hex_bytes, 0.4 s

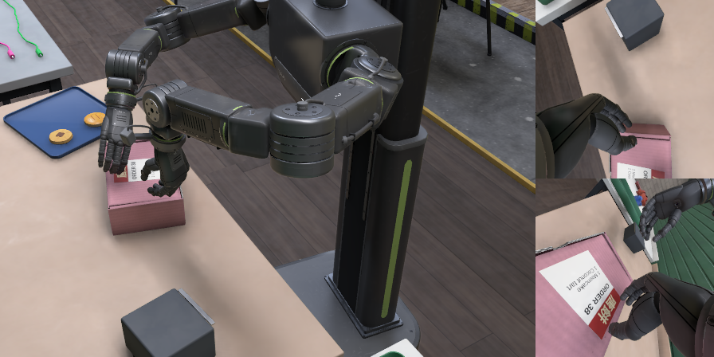R -316 888 1171, -32 94 -10, 24 -2 -97, 38, tips 12 14 105, 18 64 105, 3 64 105, -10 65 103, -23 66 92. L -220 827 1029, -58 70 42, -57 -72 41, 13, tips 13 -26 105, 18 -52 105, 3 -53 106, -10 -53 102, -23 -54 92. Base. Camera 986, 0 62 78, 100 0 0

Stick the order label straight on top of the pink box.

83A7FA8868008008008A48008008008008008008008008008008008008008008007F98017FB800800800D49800800800800800800800800800800800800800800800800800800
